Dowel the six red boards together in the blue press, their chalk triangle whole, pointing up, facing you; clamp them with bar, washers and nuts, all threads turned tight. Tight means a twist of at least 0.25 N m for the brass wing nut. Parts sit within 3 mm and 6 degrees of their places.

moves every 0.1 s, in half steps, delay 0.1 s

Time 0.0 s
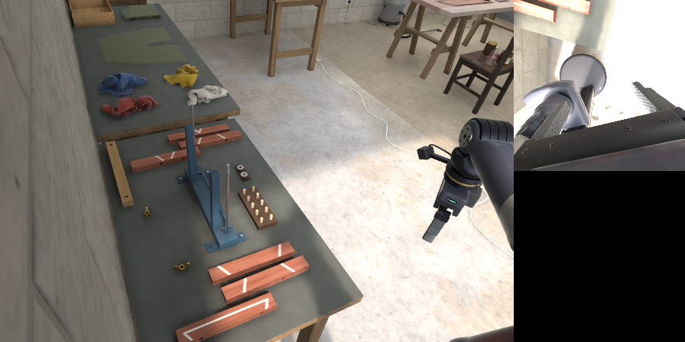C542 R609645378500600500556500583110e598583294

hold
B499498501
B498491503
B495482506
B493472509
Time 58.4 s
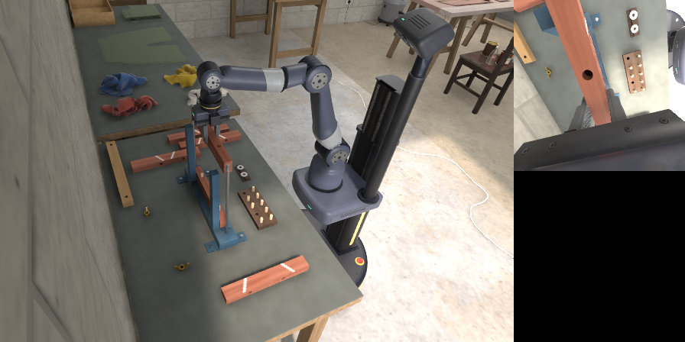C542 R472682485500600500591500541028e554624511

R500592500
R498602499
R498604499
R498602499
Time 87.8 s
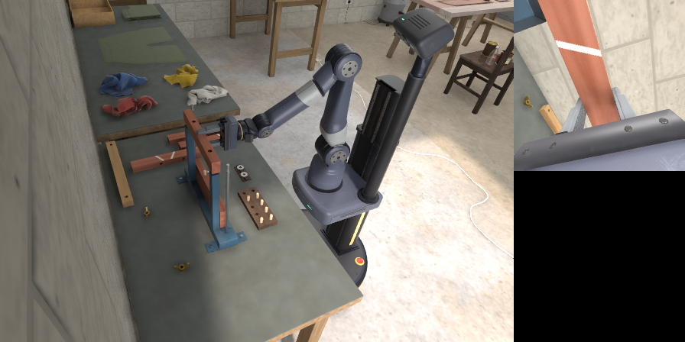C542 R461673480409500459500400500044e577617520

R501508498
R500510500
R500510500
R500506500
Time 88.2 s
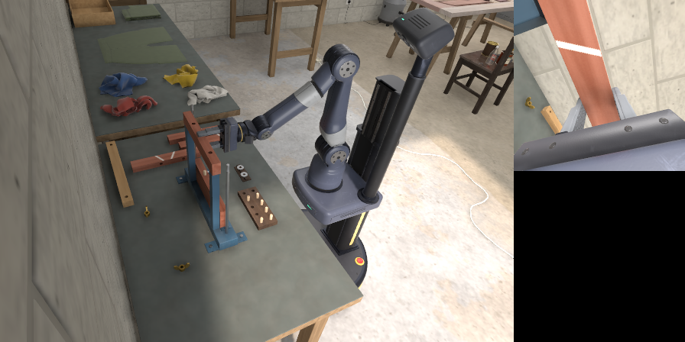C542 R461675479409500458500400501044e575617520

hold
hold
hold
R502500501500500500511
hold
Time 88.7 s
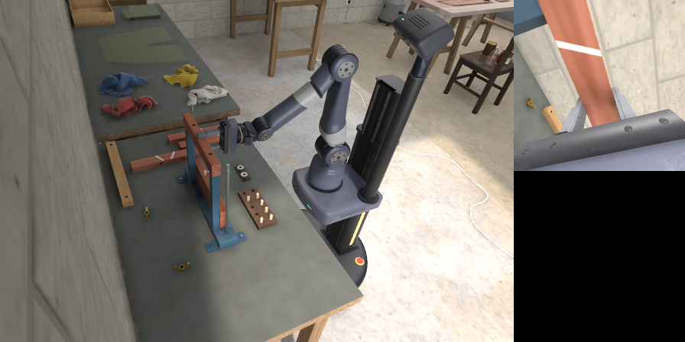C542 R461676479409500458500400501044e575617520

hold
hold
R503498502
R510498507
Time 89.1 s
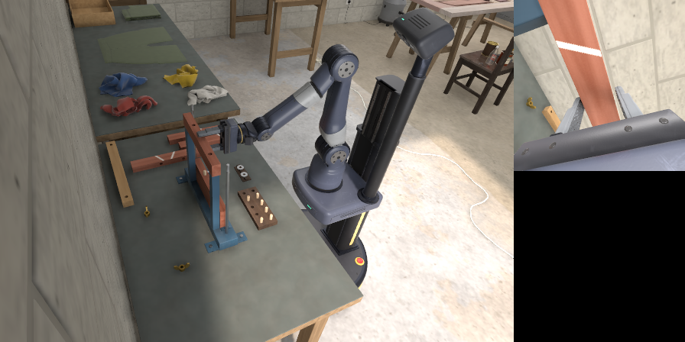C542 R462676479409500458500400501055e575617520

R525498514
R540498519501502498500
R536496519505504492500
R517492511513508477500
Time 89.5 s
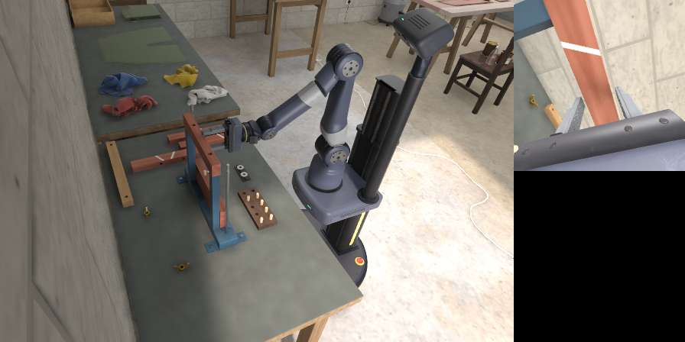C542 R468675482409501459498400500055e583616522

R501492503517512466500
R493492500522514459500
R489494498522510455500
R492494495522506452500
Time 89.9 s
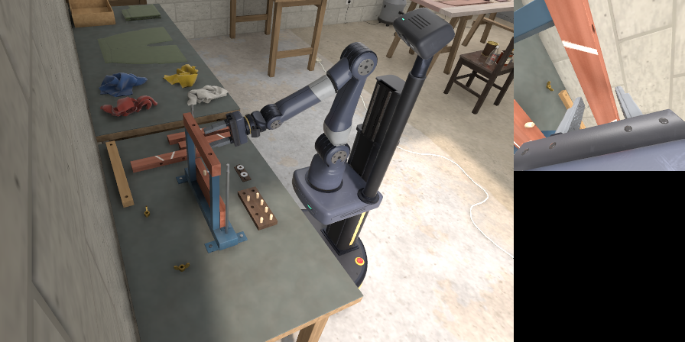C542 R468674482410530469473405488055e593616524

R492494495521504449500
R492494495521502447500
R492492495522500445500
R493492496520500444500
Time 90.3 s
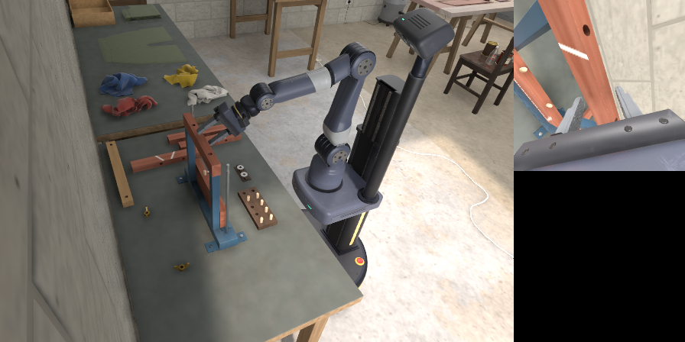C542 R466672481428565478439425475055e585616522

R494492498520498444500
R494494498518496443500
R493494500517496444500
R494494501517496444500
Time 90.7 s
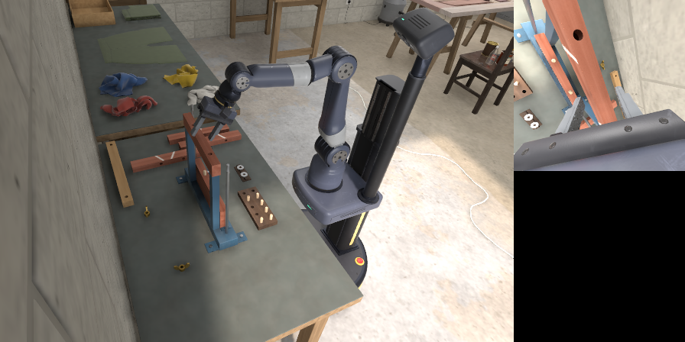C542 R464670480462592489415460464055e564620514

R498496503517496449500
R501498503513496454500
R502514504509498468500
R502538504505500484500
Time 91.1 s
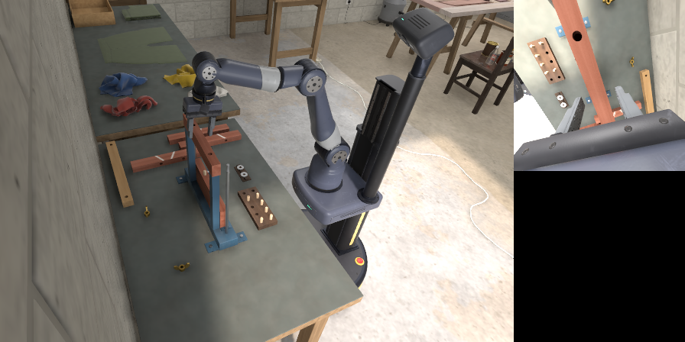C542 R464670480496600498409496459055e544630508

R502544504
R502532501500500500500
R501516503
hold
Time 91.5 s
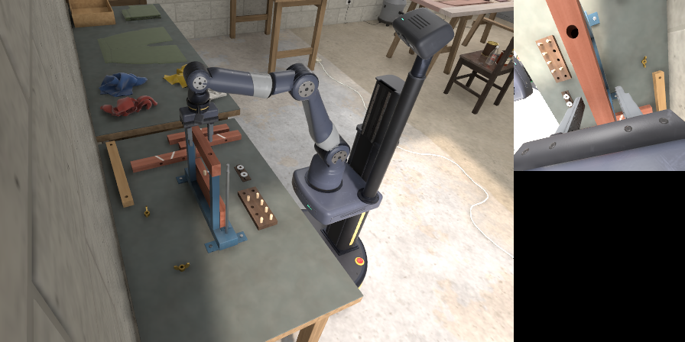C542 R464678480500600500409500459055e544630508

hold
R502498501
hold
R502498501500500500460
R502498501500500500460
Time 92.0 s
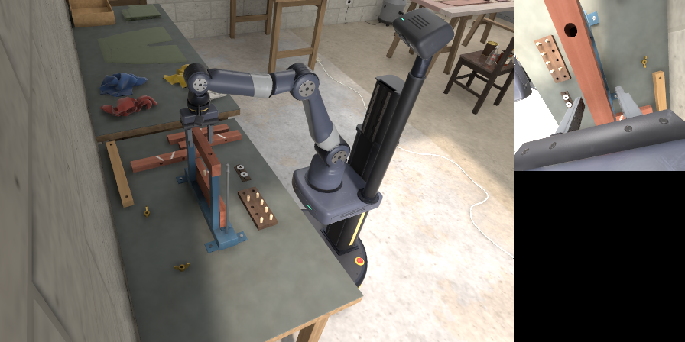C542 R464678480500600500409500459055e544630508

R502500501500500500460
R502500501500500500460
R502498501500500500466
hold
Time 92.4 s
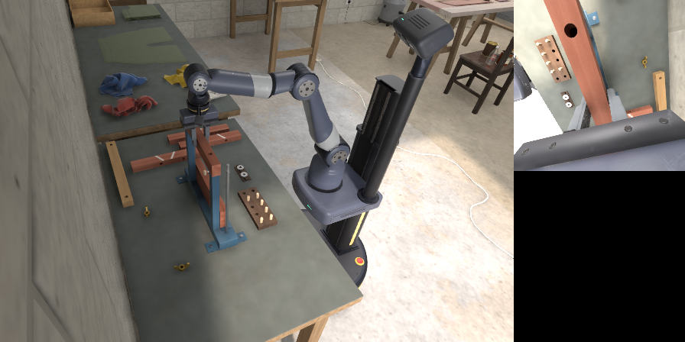C542 R464678480500600500409500459028e544630507

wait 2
R502496501
R502490501
R507486504
R516484508
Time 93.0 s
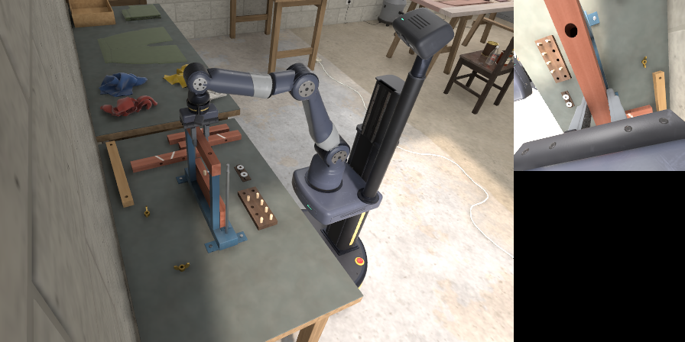C542 R464677480500600500409500459028e544630508

R532488516
R548490525
R545514522
R524550511
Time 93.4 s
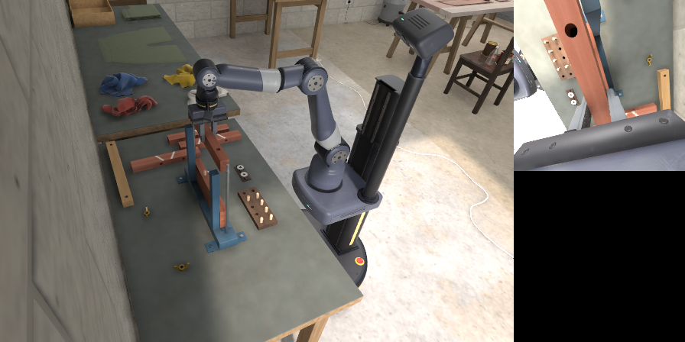C542 R472677484500600500409500459028e553625511

R503580502
R498594499
R498598499
R497594498
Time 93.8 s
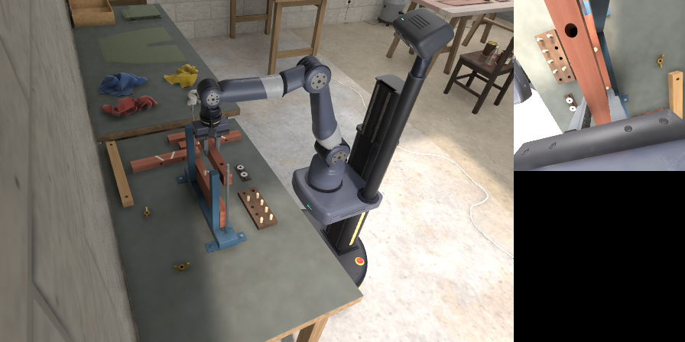C542 R472697484500600500409500459028e552625511

R496582499
R496568499
R497546501
R500528500
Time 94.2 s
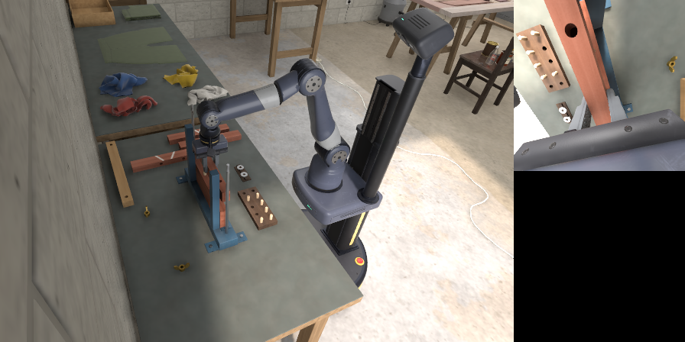C542 R471712484500600500409500459028e548627509

R500512500
hold
hold
hold
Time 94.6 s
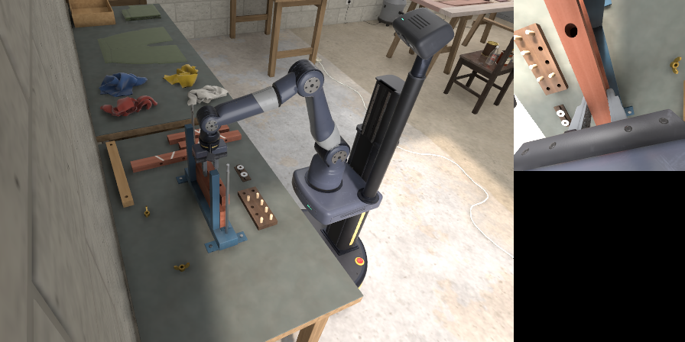C542 R471714483500600500409500459028e548627509

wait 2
R500500500
R498502499
R497504498
R494506498499500502500
R496508499
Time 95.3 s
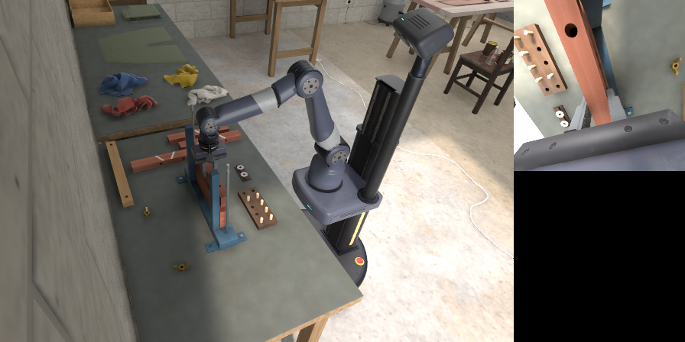C542 R470716483500600500409500459028e547628509

R500508500
R502508501
R502510501
R499510502
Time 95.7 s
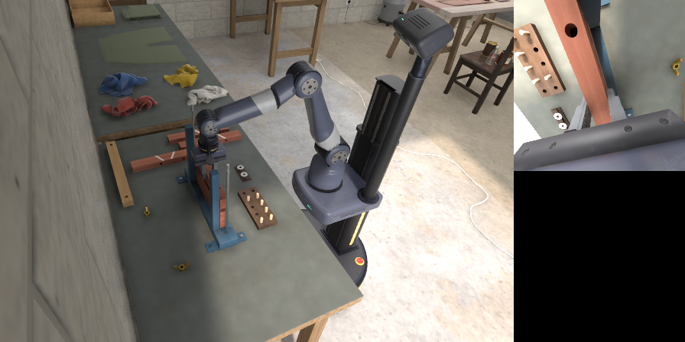C542 R470718483500600500409500459028e546628508

R499508502
R500508500
R500508500
R500508500
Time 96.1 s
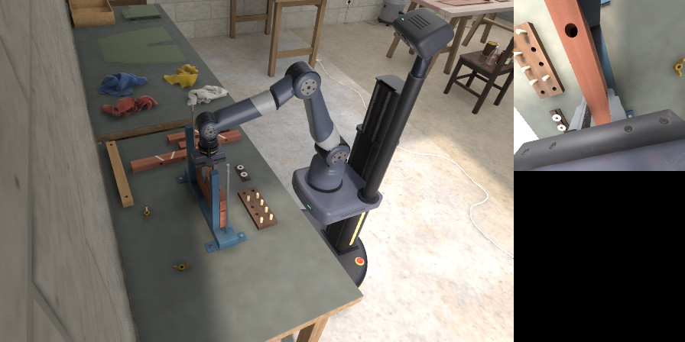C542 R470720483500600500409500459028e545629508

R499506502
hold
hold
hold
R502498501500500500500
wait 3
